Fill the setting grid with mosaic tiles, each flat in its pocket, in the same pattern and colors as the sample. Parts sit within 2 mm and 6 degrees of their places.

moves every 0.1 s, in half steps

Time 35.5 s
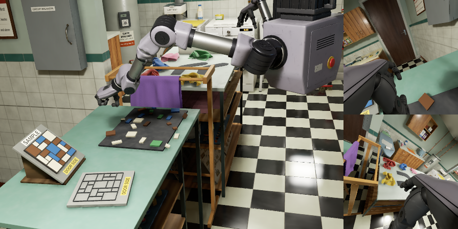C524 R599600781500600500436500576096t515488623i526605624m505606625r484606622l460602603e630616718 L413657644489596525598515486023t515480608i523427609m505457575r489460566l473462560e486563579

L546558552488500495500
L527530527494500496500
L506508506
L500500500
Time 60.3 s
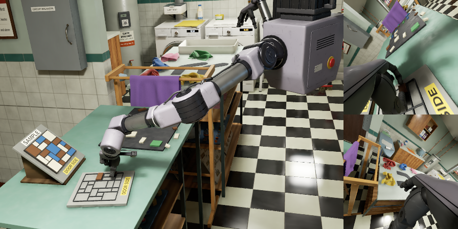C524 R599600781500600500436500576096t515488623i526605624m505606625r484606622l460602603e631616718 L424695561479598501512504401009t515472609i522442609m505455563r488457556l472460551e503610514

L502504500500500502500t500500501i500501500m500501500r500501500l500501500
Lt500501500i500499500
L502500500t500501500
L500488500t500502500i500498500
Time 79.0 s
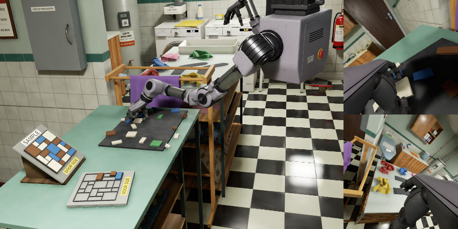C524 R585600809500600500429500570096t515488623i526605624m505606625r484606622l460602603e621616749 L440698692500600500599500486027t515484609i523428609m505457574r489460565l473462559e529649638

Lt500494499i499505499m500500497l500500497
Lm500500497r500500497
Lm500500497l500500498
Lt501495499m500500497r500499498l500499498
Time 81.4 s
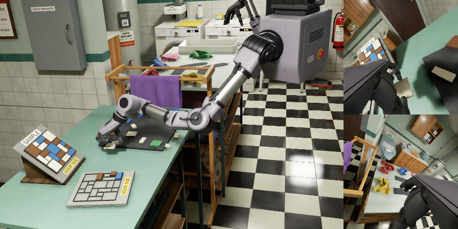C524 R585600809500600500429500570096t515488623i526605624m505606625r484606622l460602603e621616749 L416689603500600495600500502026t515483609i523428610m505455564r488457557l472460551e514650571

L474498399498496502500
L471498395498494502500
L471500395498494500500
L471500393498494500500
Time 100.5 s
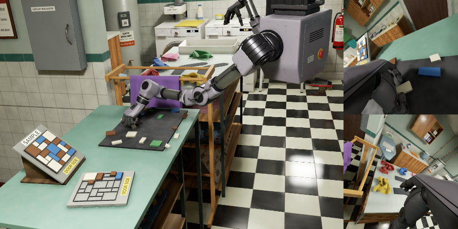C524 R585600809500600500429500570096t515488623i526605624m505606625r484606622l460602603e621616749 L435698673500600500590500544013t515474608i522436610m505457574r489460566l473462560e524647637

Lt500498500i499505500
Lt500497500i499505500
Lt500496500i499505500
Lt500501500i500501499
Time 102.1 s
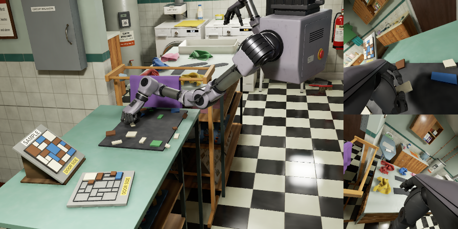C524 R585600809500600500429500570096t515488623i526605624m505606625r484606622l460602603e621616749 L434691666499600500586501551008t515472608i522441610m505456565r488458557l473461553e524649634

L492468406502472502500m500499498r500499499l500499498
L490482398500470500500
L490494400502470500500
L492500396502470502500
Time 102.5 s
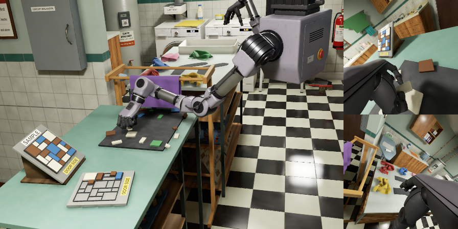C524 R585600809500600500429500570096t515488623i526605624m505606625r484606622l460602603e621616749 L432688644498600502573500569008t515472608i522441610m505455563r488457556l472460551e522654622

L491500394500470502500
L490498398500470502500
L490498398500470502500
L492500398502470502500
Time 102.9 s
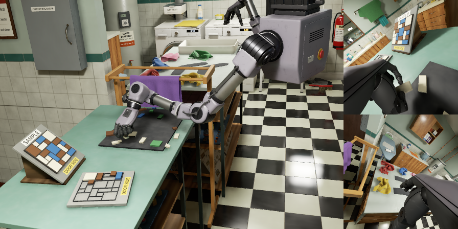C524 R585600809500600500429500570096t515488623i526605624m505606625r484606622l460602603e621616749 L430688622495600502556501583008t515472608i522441610m505455563r488457556l472460551e519656608

L490500398502470502500
L490500398500470500500
L492500398500470500500
L492498398502470502500
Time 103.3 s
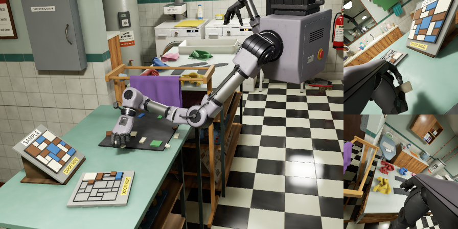C524 R585600809500600500429500570096t515488623i526605624m505606625r484606622l460602603e621616749 L428688600494600502536500593008t515472608i522441610m505455563r488457556l472460551e515654593

L490498400502470502500
L490498398500470502500
L490500400500470502500
L492500400502470502500
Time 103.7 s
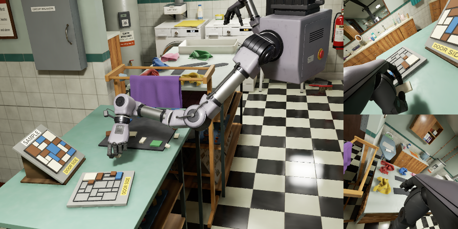C524 R585600809500600500429500570096t515488623i526605624m505606625r484606622l460602603e621616749 L426688579492600501514500599008t515472608i522441610m505455563r488457556l472460551e511650579

L490500396502470502500
L492508398500472502500
L492516404500472502500
L493518422502478502500
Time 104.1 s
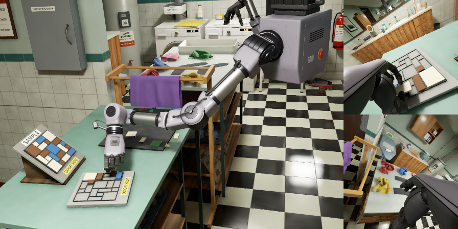C524 R585600809500600500429500570096t515488623i526605624m505606625r484606622l460602603e621616749 L423691557490600501492498600008t515472608i522441610m505455563r488457556l472460551e508643570

L494514448502484502500
L499514474
L500512492
L500508500498500500500
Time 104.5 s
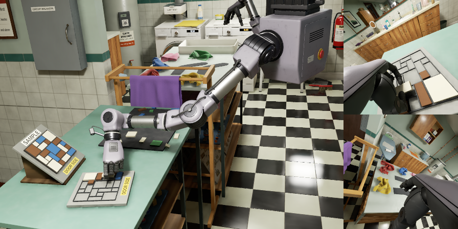C524 R585600809500600500429500570096t515488623i526605624m505606625r484606622l460602603e621616749 L423693552490599501488498599008t515472608i522441610m505455563r488457556l472460551e507641570

L500502502
hold
hold
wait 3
L498508502
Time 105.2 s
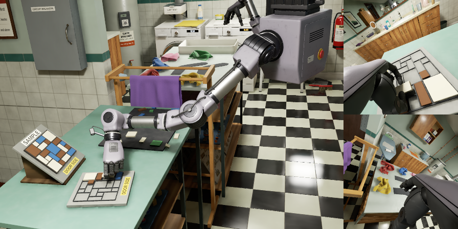C524 R585600809500600500429500570096t515488623i526605624m505606625r484606622l460602603e621616749 L423693552490599500487498599008t515472608i522441610m505455563r488457556l472460551e507642570

L496514506500502498500
L498514506
L500510502
L504506498
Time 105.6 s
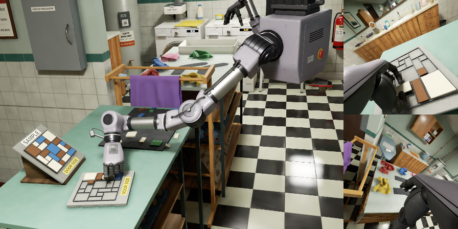C524 R585600809500600500429500570096t515488623i526605624m505606625r484606622l460602603e621616749 L423696553491600500488499599008t515472608i522441610m505455563r488457556l472460551e507642573

L504502500
hold
Lt501492497
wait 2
Lt501496499i500503499
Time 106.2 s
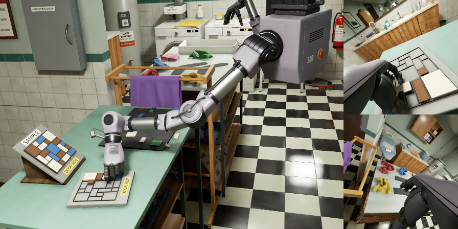C524 R585600809500600500429500570096t515488623i526605624m505606625r484606622l460602603e621616749 L423696553491600500488499599008t515472608i522441610m505455563r488457556l472460551e507642572

Lt500501500i500501500
L502500500500500498500i500499500
hold
L500490500t500502500i500498500
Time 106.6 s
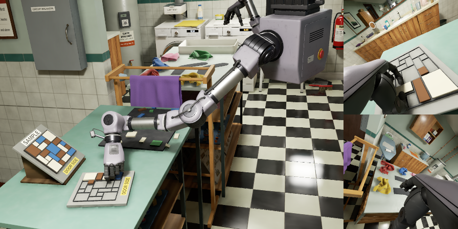C524 R585600809500600500429500570096t515488623i526605624m505606625r484606622l460602603e621616749 L423696553492600500488499599009t515472608i522441610m505455563r488457556l472460551e507642572

L500480504500502502500i500498500
L503472524500510502500t500504500i501493500m500501504r500501504l500501503
L506472552500518500500t500507501i501490500m500500506r500502506l500502505
L509474576498528498500t500508500i501489500m500500507r500503507l501502506
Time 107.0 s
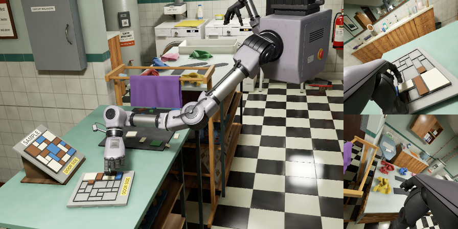C524 R585600809500600500429500570096t515488623i526605624m505606625r484606622l460602603e621616749 L424691558491600501495499600016t515477609i523434610m505456566r488459559l473461554e509643569

L510478594498534498500t500505500m500500506r500501505l500501505
L512488602498538498500t500501500m500501505r500500504
L510496602500538498500t500499500l500500502
L510502602500538498500m500500502r500500502
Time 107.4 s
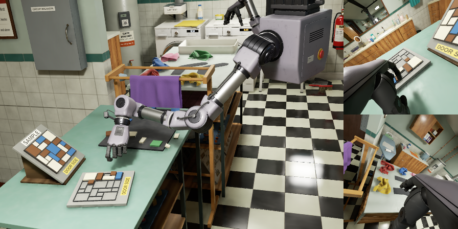C524 R585600809500600500429500570096t515488623i526605624m505606625r484606622l460602603e621616749 L427688579492600502522500597024t515481609i523427610m505457573r489460565l473462559e513650575

L510502602498536500500
L512500604498538500500
L512500602498538498500
L510500600498538498500
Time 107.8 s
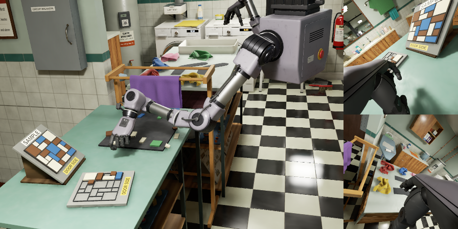C524 R585600809500600500429500570096t515488623i526605624m505606625r484606622l460602603e621616749 L429688601494600502549502587024t515480609i523427610m505456574r489460566l473463559e517656587

L510502602500536500500
L512502602500538500500
L512500602498538498500
L510500602498538498500
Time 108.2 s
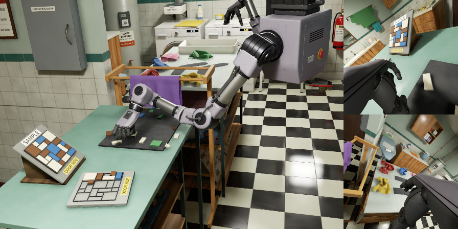C524 R585600809500600500429500570096t515488623i526605624m505606625r484606622l460602603e621616749 L432688623495600502571502570024t515480609i523427610m505456574r489460566l473463559e522659601

L510502602500538500500
L512502602500538500500
L512500602498538500500
L510500600498536498500
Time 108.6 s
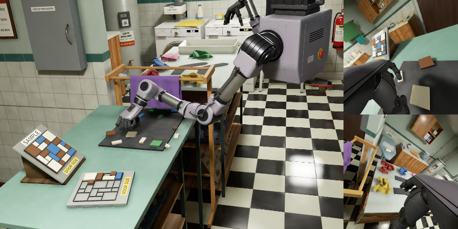C524 R585600809500600500429500570096t515488623i526605624m505606625r484606622l460602603e621616749 L434688645496600502588502547024t515480609i523427610m505456574r489460566l473463559e526660614

L510502600498536498500
L510500600500538500500
L512500602500538500500
L512500602500538498500
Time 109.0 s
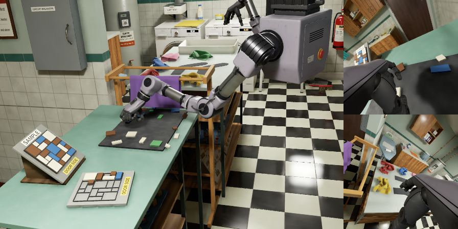C524 R585600809500600500429500570096t515488623i526605624m505606625r484606622l460602603e621616749 L437688667498600502598502521024t515480609i523427610m505456574r489460566l473463559e528656627

L510500602498538498500
L510500602498538500500
L510502604500538500500
L510510600500536498500
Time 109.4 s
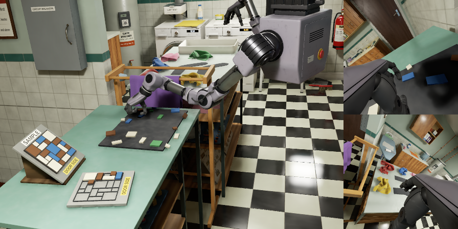C524 R585600809500600500429500570096t515488623i526605624m505606625r484606622l460602603e621616749 L439688689499600500600501492024t515480609i523427610m505456574r489460566l473463559e529649638

L510518596500536498500
L509520576500528500500
L506518554500520500500
L503516528
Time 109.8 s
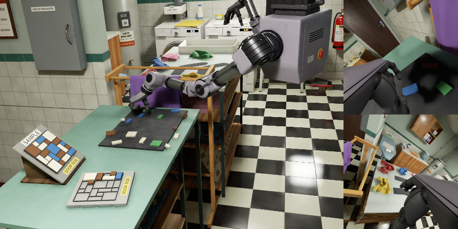C524 R585600809500600500429500570096t515488623i526605624m505606625r484606622l460602603e621616749 L442692706500600499596500471024t515480609i523427610m505456574r489460566l473463559e527640647

L500512508502504500500
L500508498
hold
L498500500
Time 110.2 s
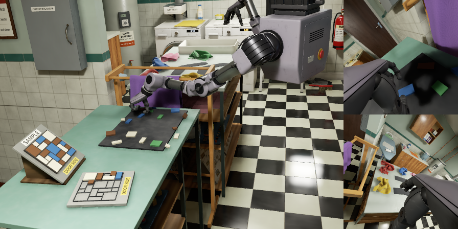C524 R585600809500600500429500570096t515488623i526605624m505606625r484606622l460602603e621616749 L442694707500600500595500470024t515480609i523427610m505456574r489460566l473463559e527640647

hold
hold
hold
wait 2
L500512498t500496500i500504500
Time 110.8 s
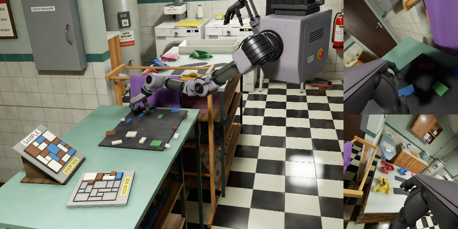C524 R585600809500600500429500570096t515488623i526605624m505606625r484606622l460602603e621616749 L442694707500600500595500470024t515480609i523427610m505456574r489460566l473463559e527639647

L498522496500502500500t500495500i499505500
L498524496i499505500
L498516500t500497500i499505500
L500510502i499505500
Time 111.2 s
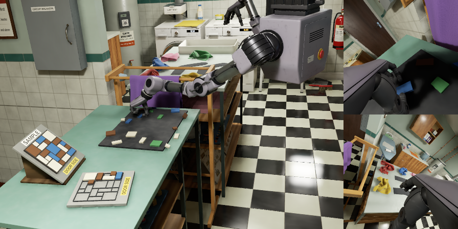C524 R585600809500600500429500570096t515488623i526605624m505606625r484606622l460602603e621616749 L441698707500600500595500469015t515475609i523434610m505456574r489460566l473463559e526639647

Lt500499500i499505500
Lt500498500i499505500
Lt500497500i499505500
Lt500496500i500505500
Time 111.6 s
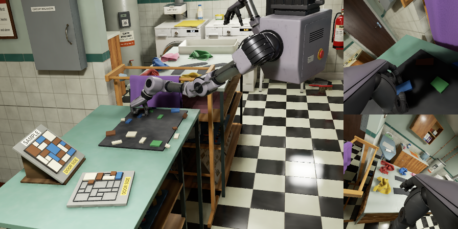C524 R585600809500600500429500570096t515488623i526605624m505606625r484606622l460602603e621616749 L441698707500600500595500469010t515473609i522440610m505456574r489460566l473463559e526639647

Lt500496500
Lt500499498i500502498
Lt501496498i500504497m500500498r500500498l500500498
Lt501494497i500506496m500500497r500500497
Lm500500497l500500497
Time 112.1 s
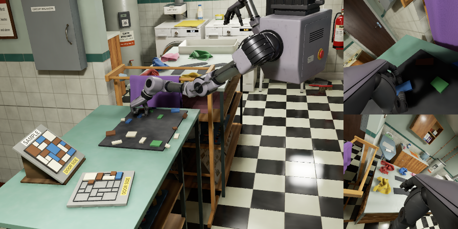C524 R585600809500600500429500570096t515488623i526605624m505606625r484606622l460602603e621616749 L441698707500600500595500469009t515472608i522441609m505456572r489460564l473462558e526639647

Lt501493498i499507497m500500497r500500497
Lm500500497r500500497l500500498
L500498500m500500497l500500498
L500490500m500500497r500500497l500500498
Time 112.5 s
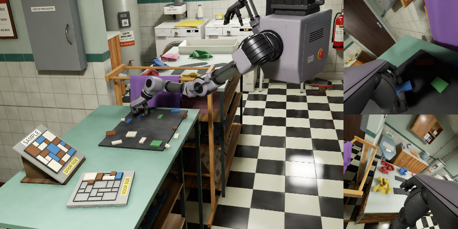C524 R585600809500600500429500570096t515488623i526605624m505606625r484606622l460602603e621616749 L441698707500600500595500469008t515472608i522441610m505456569r489460561l473463555e526639647

L500480494
L497468472500506500500m500500497r500499497l500499498
L492460442500514500500
L488462414500520500500m500500497r500499498l500499498
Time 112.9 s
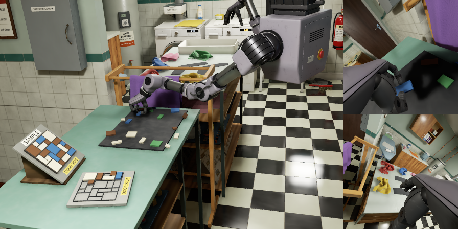C524 R585600809500600500429500570096t515488623i526605624m505606625r484606622l460602603e621616749 L441693703500600500594500466008t515472609i522441610m505456566r488459558l473462553e527645642

L486472399500524500500t501492497i499508496m500499498r500499498
L485486389498528500500
L485494387498528500500m500499499r500499499l500499499
L485498387498528498500
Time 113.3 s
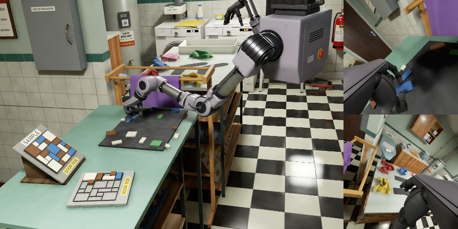C524 R585600809500600500429500570096t515488623i526605624m505606625r484606622l460602603e621616749 L437688678499600500585501447009t515472609i522442610m505455563r488458556l473461552e525656622

L485500389500528498500
L483500389500528498500
L483500389500526498500
L483500391500526498500
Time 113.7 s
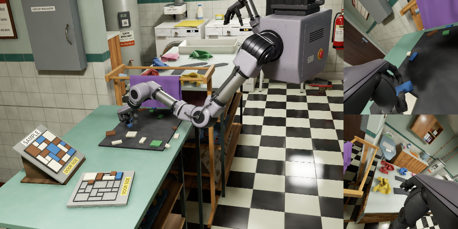C524 R585600809500600500429500570096t515488623i526605624m505606625r484606622l460602603e621616749 L434688654499600500572500431009t515472609i522442610m505455563r488458556l472460551e519658597

L485500389500526500500
L483500387500528500500
L483500385500528498500
L483500385500526498500
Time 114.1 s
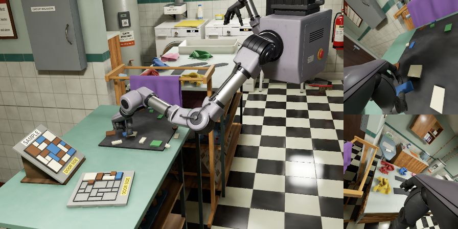C524 R585600809500600500429500570096t515488623i526605624m505606625r484606622l460602603e621616749 L431688630499600499557500418009t515472609i522442610m505455563r488458556l472460551e514649571

L483500393502524498500
L486500415502520498500
L489498438500514500500
L495500468500508500500
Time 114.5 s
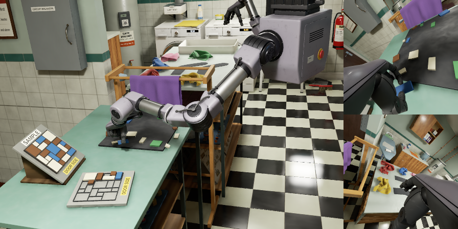C524 R585600809500600500429500570096t515488623i526605624m505606625r484606622l460602603e621616749 L428688612500600500544500410009t515472609i522442610m505455563r488458556l472460551e511638556

L498498490
hold
L500500500
hold
hold
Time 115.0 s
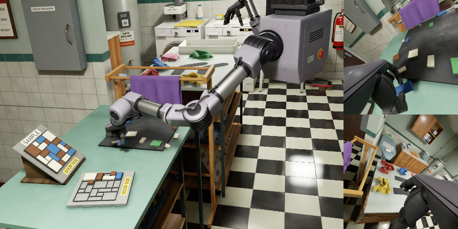C524 R585600809500600500429500570096t515488623i526605624m505606625r484606622l460602603e621616749 L428688611500600500543500410009t515472609i522442610m505455563r488458556l472460551e510637556

B498502499
B492508497
B484515495
B476523492
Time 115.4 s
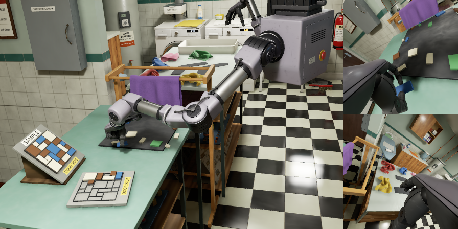C524 R587600803500600500430500571096t515488623i526605624m505606625r484606622l460602603e622616745 L428688606500600500542500409009t515472609i522442610m505455563r488458556l472460551e510637552

B469530489
B463536487
B458541486
B454545484
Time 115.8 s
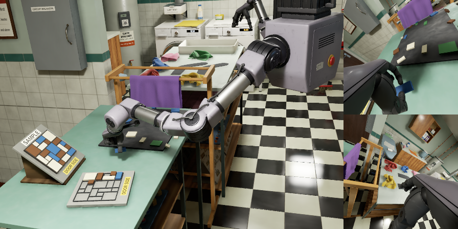C524 R594599781500600500433500574096t515488623i526605624m505606625r484606622l460602603e627616723 L427688591500600500538500408009t515472609i522442610m505455563r488458556l472460551e508637535

B452547483
B453546484
B455544484
B458541485
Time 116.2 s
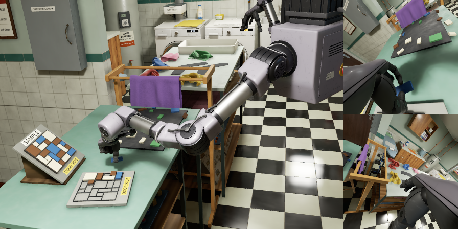C524 R601600757500600500436500577096t515488623i526605624m505606625r484606622l460602603e632616694 L426688574500600500534500406009t515472609i522442610m505455563r488458556l472460551e503637512

B461538486
B466533489
B473526491
B481518493
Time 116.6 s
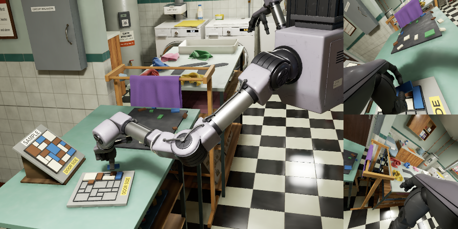C524 R606600735500600500439500579096t515488623i526605624m505606625r484606622l460602603e635616673 L425688559500600500531500405009t515472609i522442610m505455563r488458556l472460551e500637495

B490510496
hold
hold
Lt503492497r500499500l500499500
